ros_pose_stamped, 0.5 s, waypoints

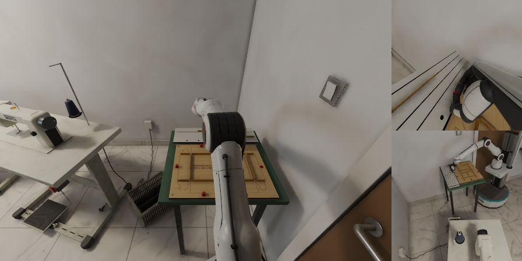R 674 -326 830, 0 0 -100, -22 -98 0, 0, tips 25 52 153, 26 81 156, 9 61 98, -14 57 88, -30 57 79. Base. Head -23 36. Camera 23 121 1473, 74 -32 -59, -39 -92 0
pose: {position: {x: 0.6735, y: -0.3263, z: 0.8299}, orientation: {x: 0.994, y: -0.110, z: 0.001, w: 0.001}}
gripper: {position: 0.0000}
thumb: {thumb_x: 0.0248, thumb_y: 0.0522, thumb_z: 0.1534}
index: {index_x: 0.0261, index_y: 0.0806, index_z: 0.1557}
middle: {middle_x: 0.0092, middle_y: 0.0615, middle_z: 0.0981}
ring: {ring_x: -0.0140, ring_y: 0.0572, ring_z: 0.0878}
little: {little_x: -0.0299, little_y: 0.0568, little_z: 0.0790}
base: {forward: 0.0000, left: 0.0000, turn_left: 0.000}
head: {pan: -0.400, tilt: 0.627}

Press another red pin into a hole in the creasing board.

pose: {position: {x: 0.6734, y: -0.3261, z: 0.8517}, orientation: {x: 0.994, y: -0.110, z: 0.001, w: 0.001}}
gripper: {position: 0.0009}
thumb: {thumb_x: 0.0270, thumb_y: 0.0737, thumb_z: 0.1431}
index: {index_x: 0.0299, index_y: 0.0603, index_z: 0.1444}
middle: {middle_x: 0.0093, middle_y: 0.0625, middle_z: 0.0902}
ring: {ring_x: -0.0139, ring_y: 0.0590, ring_z: 0.0802}
little: {little_x: -0.0304, little_y: 0.0590, little_z: 0.0730}
base: {forward: -0.0001, left: 0.0000, turn_left: 0.000}
